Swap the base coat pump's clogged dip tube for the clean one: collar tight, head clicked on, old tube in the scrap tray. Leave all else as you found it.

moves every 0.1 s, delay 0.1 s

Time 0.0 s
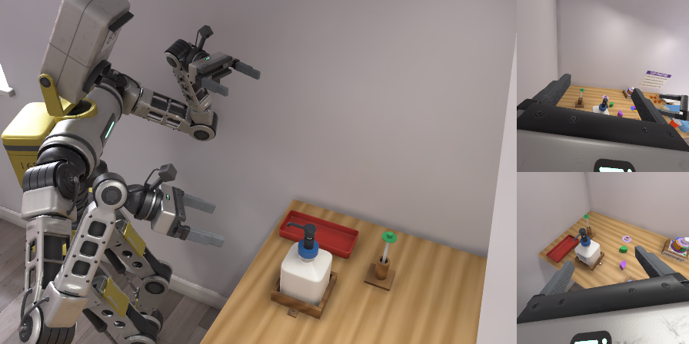C538 R481666420586550512523483404110e402694379 L491632508578507438438497422110e457697564

hold
L498500498
L496499494e502496502
L491499486e505490504
L487499479e506489497
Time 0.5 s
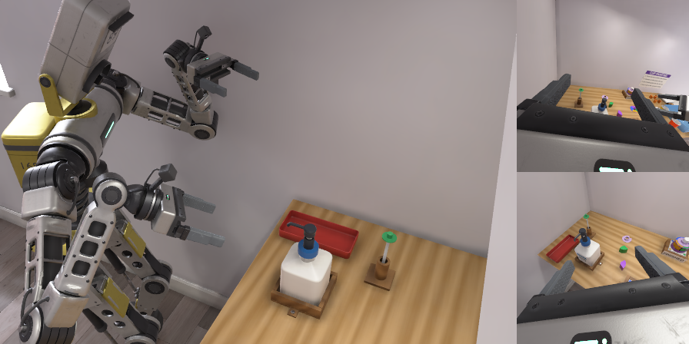C538 R481666420586550512523483404110e402694379 L489632504578507438438497421110e458694565

L482498472e507488483
L478498465e507487473
L476498461e507485467
L474497460e505483464
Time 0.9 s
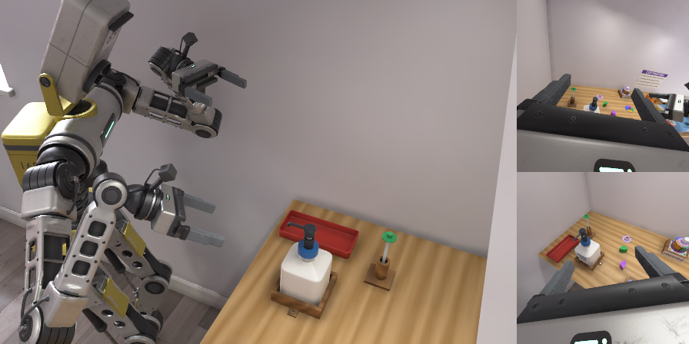C538 R481666420586550512523483404110e402694379 L480631490578507438438497421110e461689554

L474497460e503482463
L475498461e501480467
L478498465e503476478
L481498470e504474486
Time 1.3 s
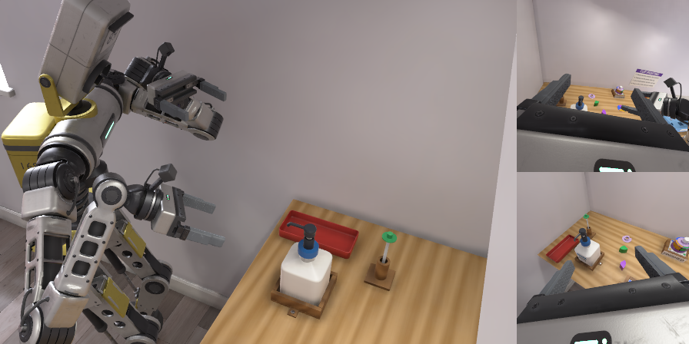C538 R481666420586550512523483404110e402694379 L470630473578507438438497421110e462679541

L486499478e503479491
L491499486e501485494
L495500493e501492498
hold
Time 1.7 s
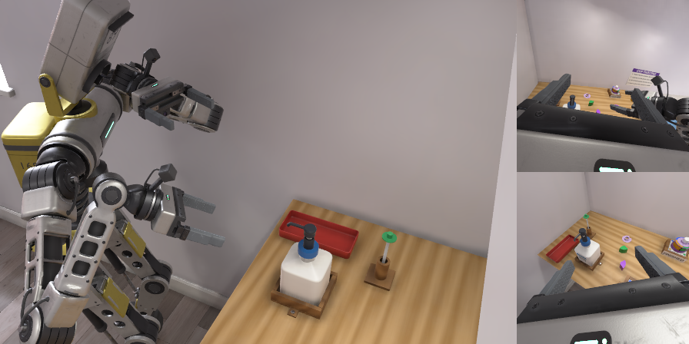C538 R481666420586550512523483404110e402694379 L465630466578507438438497421110e463672537

hold
L500499500
B504500506
B515500521
B527501538
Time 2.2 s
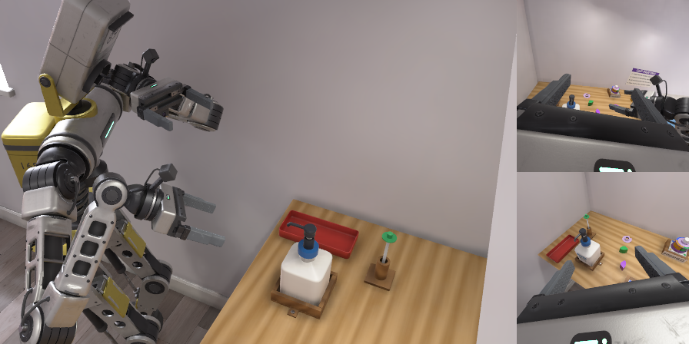C538 R482666422586549513525483405110e408694380 L466629467579507439439497421110e464672539

R504502502 B534501546
L503501502 B531501542
R499499500 B520501528
L497499499
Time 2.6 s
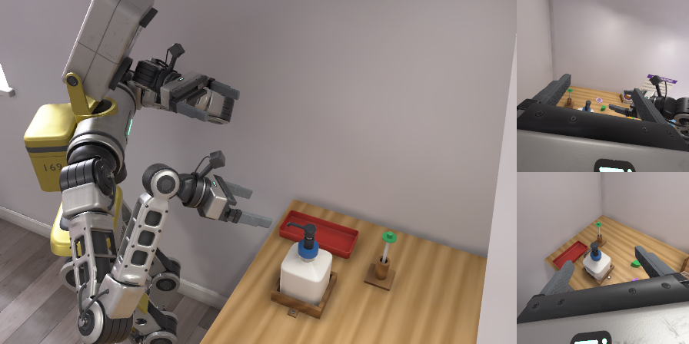C538 R504666435583550523536483408110e431694384 L483630478586507449449497414110e471672549

R497498498
hold
hold
R501501501
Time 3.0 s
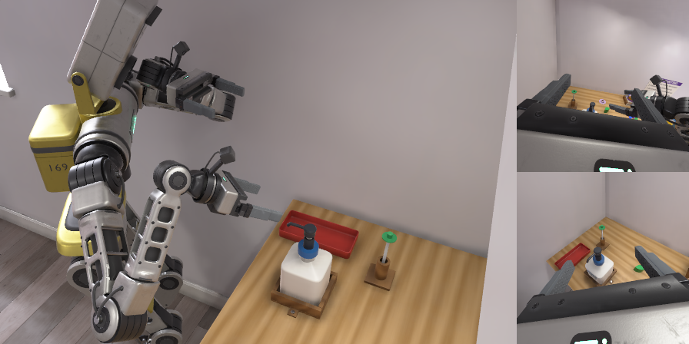C538 R506666437583550525537483409110e434694385 L484630479586507450450497413110e472672550

hold
hold
hold
R502502500501503502500
R505504501503507504496
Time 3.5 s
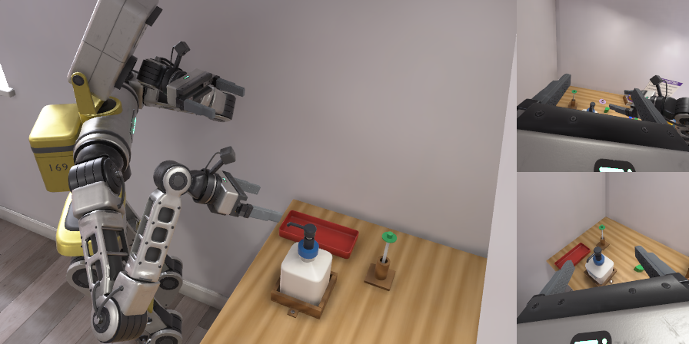C538 R506666437583550525537483409110e434694385 L485630480586507450450497413110e472672550

R507505502505511506500
R508507503506513508497
R508508502506514508500
R509508501506514508500
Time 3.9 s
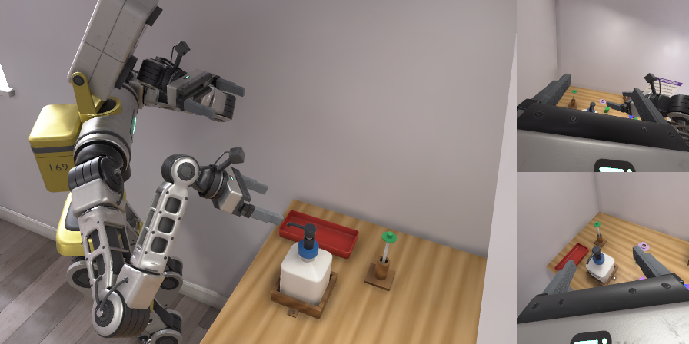C538 R509668438581556516524492403103e438686383 L485630480586507450450497413110e472672550

R509508502507514509500
R508508503507514509495
R508508504506514508500e526498514
R508508503506514508497e522494512
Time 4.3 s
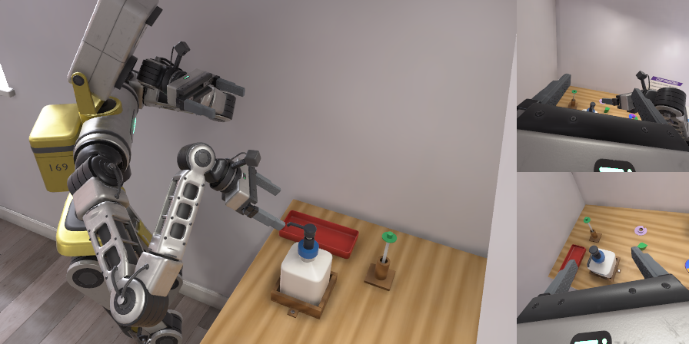C538 R513672439575566503500505400098e450681387 L485630480586507450450497413110e472672550

R508508503506514509500e520492510
R508508503506514509497e519492511
R508508503506514508500e517492511
R507508504506514508500e516492511
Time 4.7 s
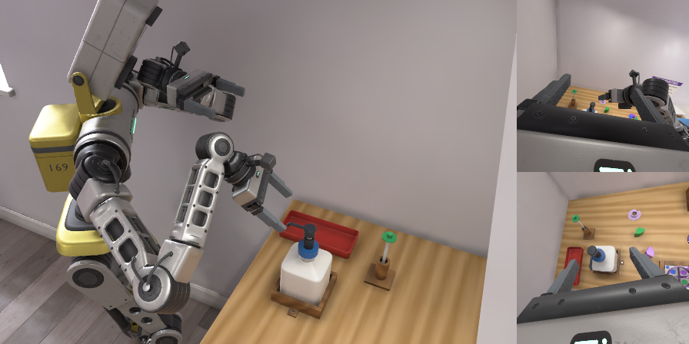C538 R516675440566575495480511403092e457679391 L485630480586507450450497413110e472672550

R507508504506514509500e515492510
R507508503506515509495e514492510
R507507504506515508500e513493510
R507507504506514508497e512491510
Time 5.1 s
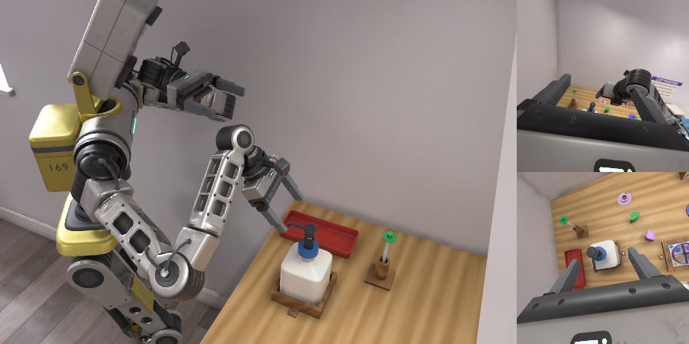C538 R520679442552585488454516413087e465674397 L485630480586507450450497413110e472672550

R507507504506514508500e510489508
R507508504507514508500e509490508
R507507504507514508500e508490507
R508507505506514508495e508489507
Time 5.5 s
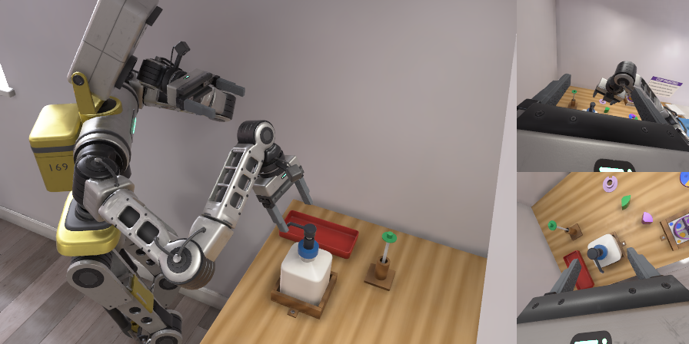C538 R523683444538592487434517426084e469670400 L485630480586507450450497413110e472672550

R508507505506514508500e508492508
R507507505506514508497e508494509
R507507505506514508500e509495511
R507507505507514508500e508495510
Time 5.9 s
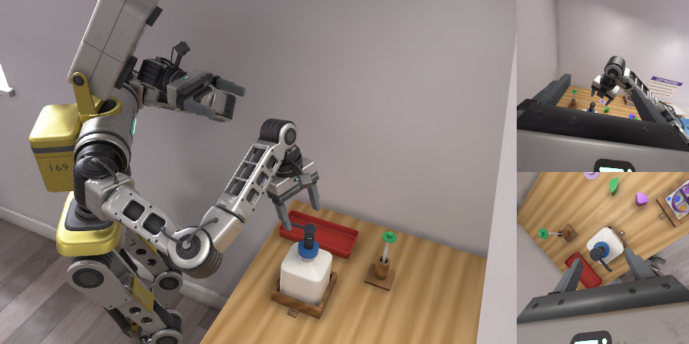C538 R526685446525596488420514442076e472667404 L485630480586507450450497413110e472672550

R507507506507514509500e507493509
R507507506506514509495e507494510
R507506506506514508500e506494509
R506506505506513507500e504493506
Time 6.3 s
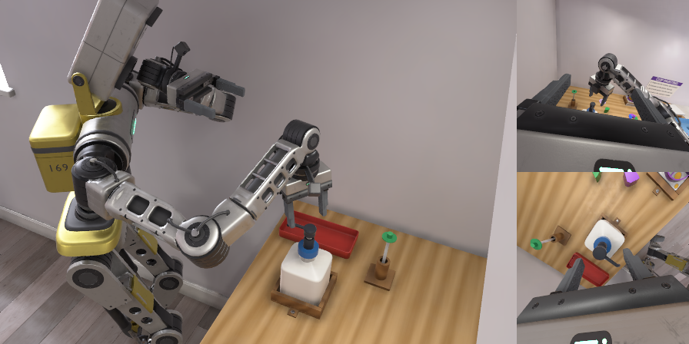C538 R529689449508600495407505464071e476664409 L485630480586507450450497413110e472672550

R505504503504510505500e503492504
R503503502502506503500e502493502
R502501502501503501500
hold
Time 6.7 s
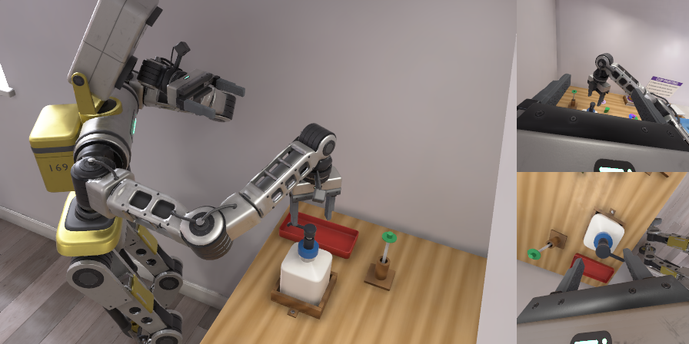C538 R531691450500600499403500476071e477661410 L485630480586507450450497413110e472672550

hold
hold
R500511499500500500497
R500522500500500500495e496502493
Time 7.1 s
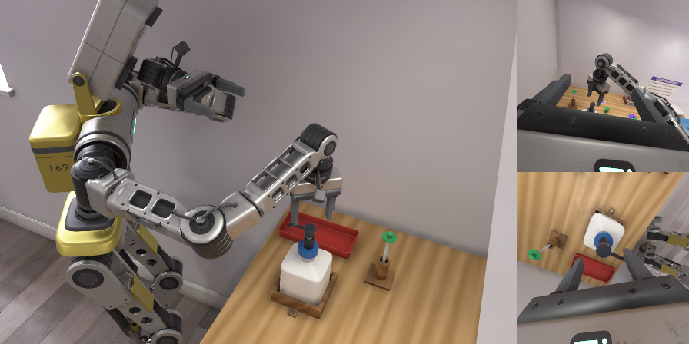C538 R531692450500600500403500477069e477662410 L484630480586507450450497413110e472672550

R500533500e494502491
R500538500501500500497e495505492
R499536500e496512495
R499530499e498511497
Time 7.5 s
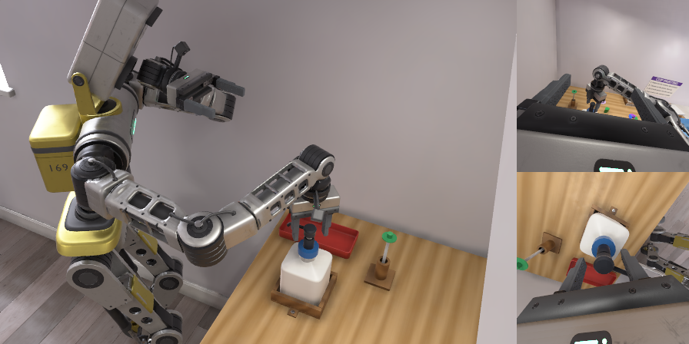C538 R531707450500600500403500477063e475665407 L485630480586507450450497413110e472672550

R500522500e498507498
R500516500e500506500
R500508500e501504501
R500505500499499500479
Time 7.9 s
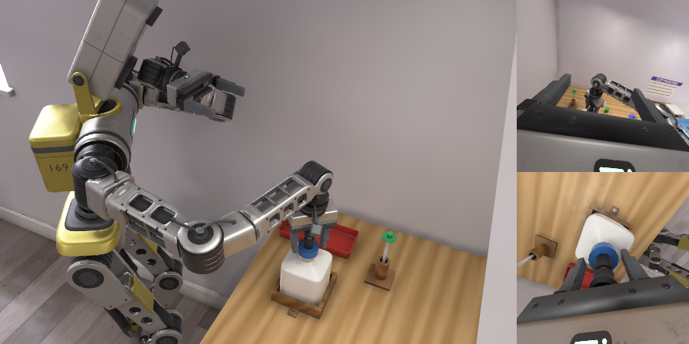C538 R531715450500600500403500477063e474667407 L485630480586507450450497413110e472672550

hold
R500500500500498500500
hold
hold
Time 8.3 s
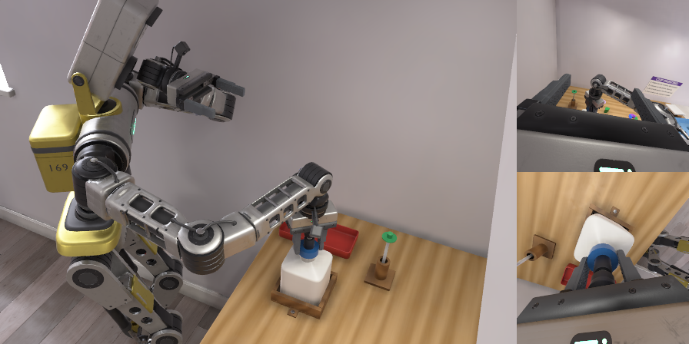C538 R531715450500600500403500475050e474668407 L485630480586507450450497413110e472672550

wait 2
R500500500501484500500
R500500500501467500500
R501500500500456500500
R501500500500450499500
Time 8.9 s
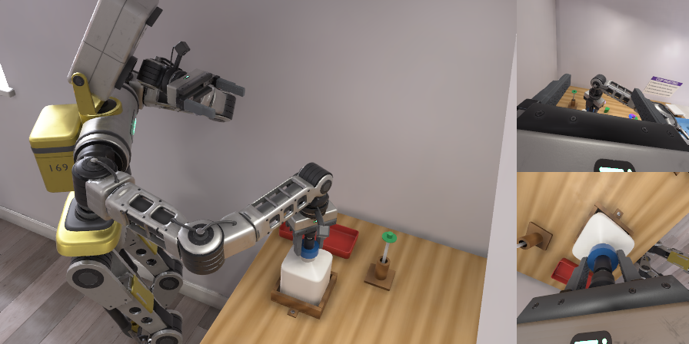C538 R531715450500600500412500453050e474668407 L485630480586507450450497413110e472672550

R501500500500447500500
R501500500500446500500
R501500500501445500500
R501500500501447500500
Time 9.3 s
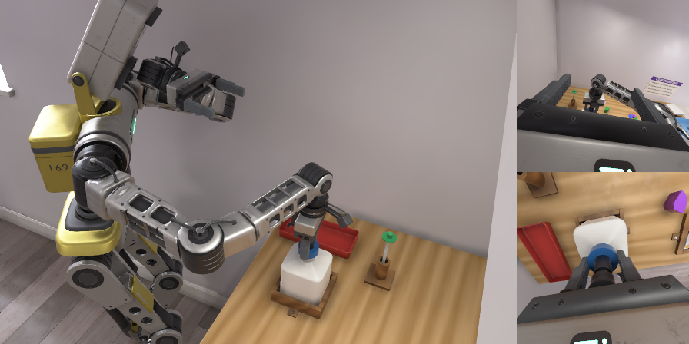C538 R531715450500600500481500402050e474667407 L484630480586507450450497413110e472672550

R501500501501453500500
R501500501501464500510
R501500501501493500509
R500501501501524500500
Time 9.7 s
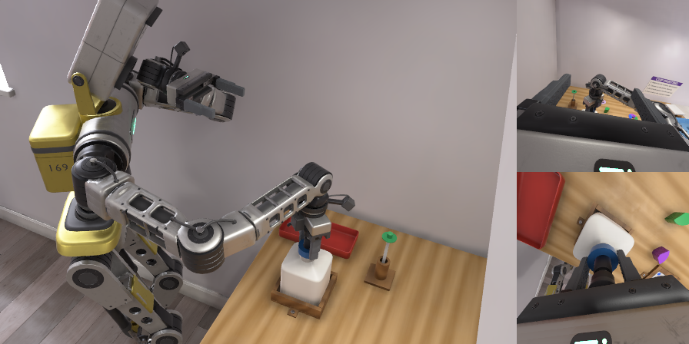C538 R531715450500600500540500408060e474667407 L484630480586507450450497413110e472672550

R499501500500543500500
R500500499500551500500
R500500500500554500500
R500500500500555500500
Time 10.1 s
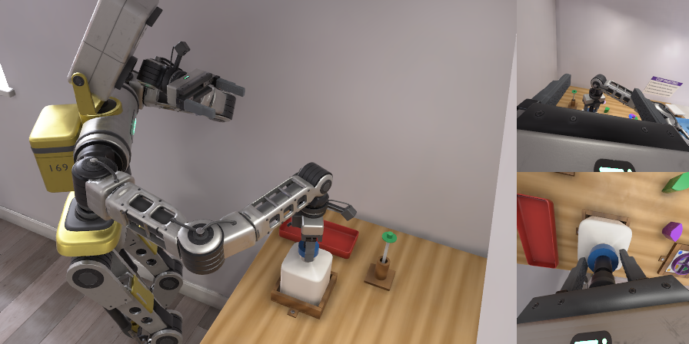C538 R531715450500600500475500403059e474668407 L485630480586507450450497413110e472672550

R500500501500555500500e500498500
R500500500500553500500
R500500500500548500500
R500500500500536500483
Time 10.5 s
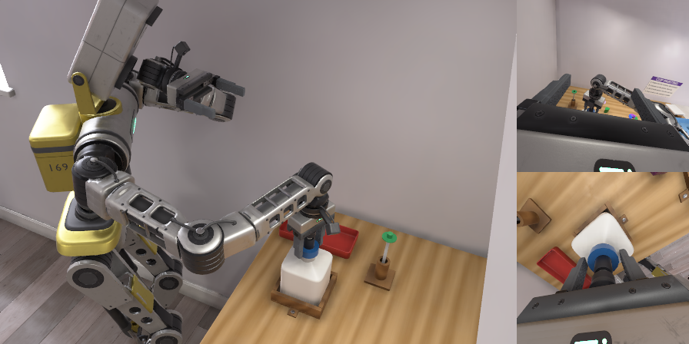C538 R531715450500600500418500443059e474667407 L485630480586507450450497413110e472672550

R500500500500506500500
R500500500500476500500
R500500500500458500500
R500500500500449500500
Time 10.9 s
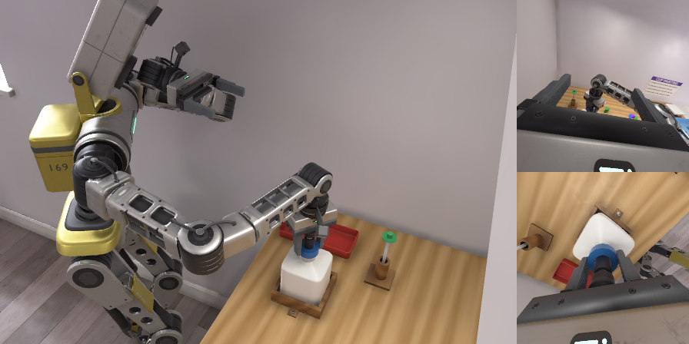C538 R531715450500600500411500455049e474668407 L485630480586507450450497413110e472672550

R500500500500445500500
R500500500500445500504
R500501500500445500500
R500501500500446500500
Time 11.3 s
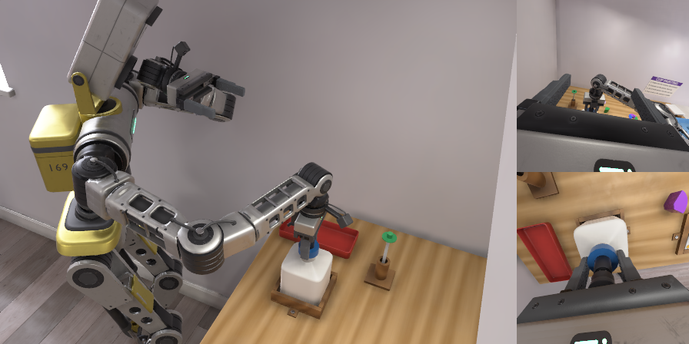C538 R531715450500600500480500402049e474667407 L485630480586507450450497413110e472672550

R500501500500452500500
R500501500500464500510
R500501501500494500500
R500500500500524500500
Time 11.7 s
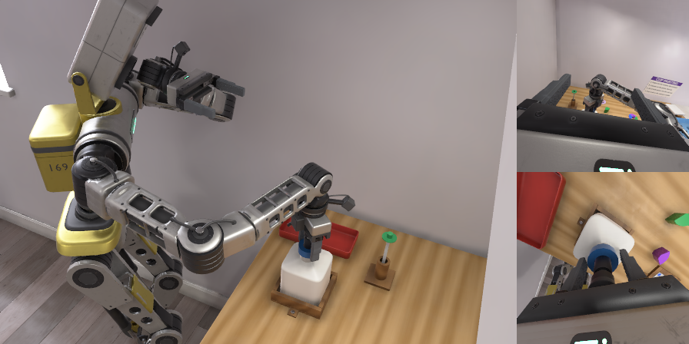C538 R531715450500600500540500408059e474667407 L485630480586507450450497413110e472672550

R500500500500542500500
R500500500500551500500
R500500500500555500500
R500500500500555500500e500499500
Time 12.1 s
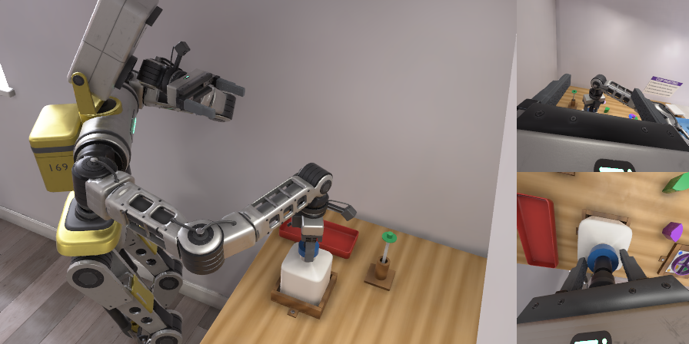C538 R531715450500600500475500403059e474668407 L485630480586507450450497413110e472672550

R500500500500555500500
R500500500500554500500
R500500500500547500500
R500500500500536500483
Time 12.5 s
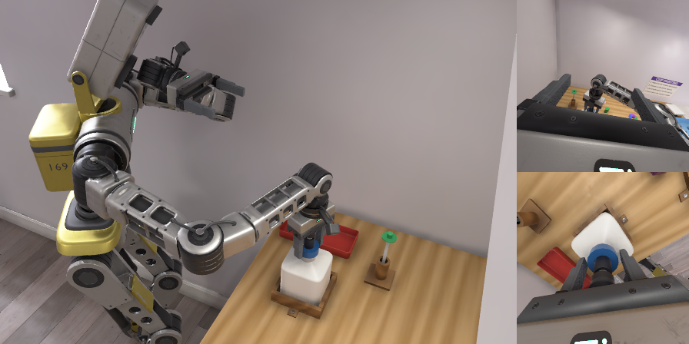C538 R531715450500600500413500451059e474668407 L485630480586507450450497413110e472672551

R500500500500507500500
R500500500500476500500
R500500500500457500500
R500500500500449500500
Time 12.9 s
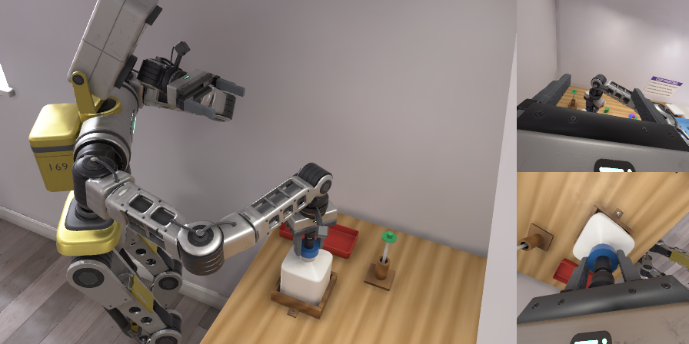C538 R531715450500600500415500447049e474668407 L485630480586507450450497413110e472672551

R500500500500446500500
R500500500500445500500
R500500500500445500500
R500500500500446500500
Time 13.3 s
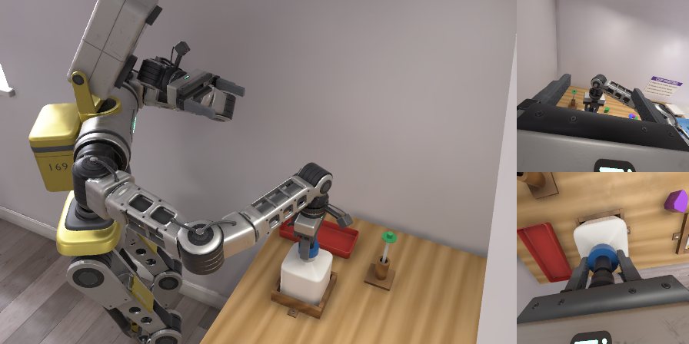C538 R531715450500600500470500405049e474667407 L485630480586507450450497413110e472672551

R500500500500452500500
R500500501500464500510
R500501501500493500500
R500500500500523500500
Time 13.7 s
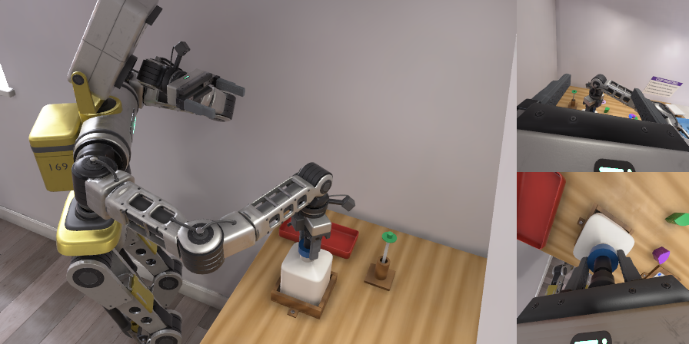C538 R531715450500600500539500408060e474667407 L485630480586507450450497413110e472672551

R500500500500543500500
R500500500500552500500e499499499
R500500500500554500500
R500500500500555500500
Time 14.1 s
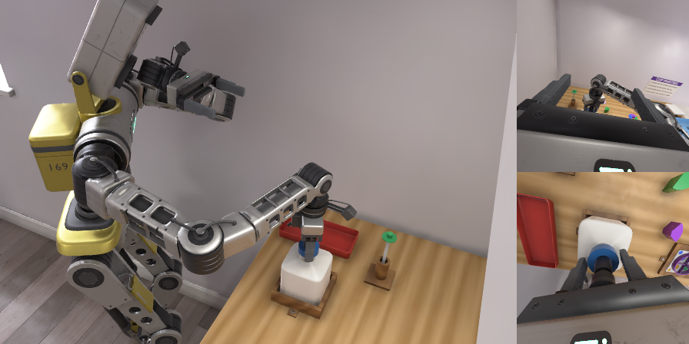C538 R531715450500600500475500403059e474667407 L485630480586507450450497413110e472672551

R500500500500555500500
R500500500500554500500
R500500500500548500500
R500500500500536500483
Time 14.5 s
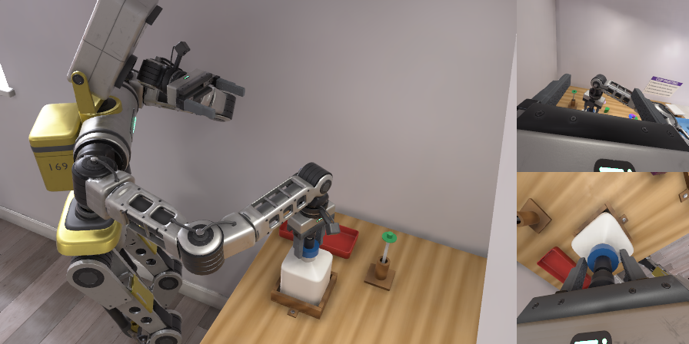C538 R531715450500600500413500451059e474668407 L485630480586507450450497413110e472672551

R500500500500506500500
R500500500500476500500
R500500500500457500500
R500500500500449500500
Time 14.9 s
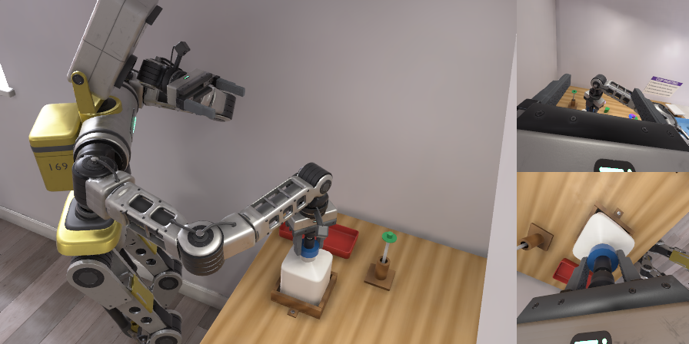C538 R531715450500600500415500447049e474668407 L485630480586507450450497413110e472672551

R500500500500446500500
R501500500500445500504
R501500500500445500500
R501501500500446500500
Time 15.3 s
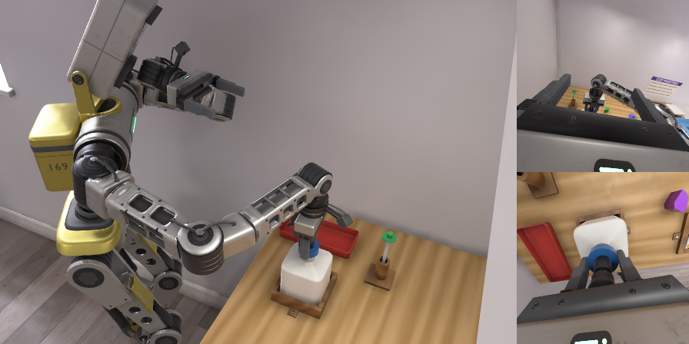C538 R531715450500600500480500402049e474667407 L484630480586507450450497413110e472672551

R501501500500452500500
R501501500500464500510
R501501501500493500500
R500500501500524500500e500496499
